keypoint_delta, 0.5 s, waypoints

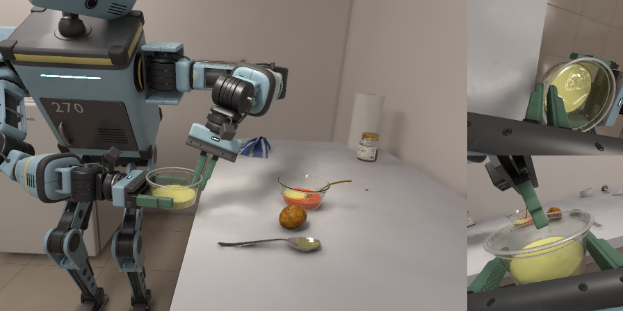R -117 283 649, 99 0 -11, -11 0 -99, 105. L -63 258 645, -32 94 -15, -95 -31 7, 7. Camera 1074, 1 28 96, 100 -5 0

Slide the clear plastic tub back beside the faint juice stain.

R500499500501500505499500495 L500500500507502500494498501
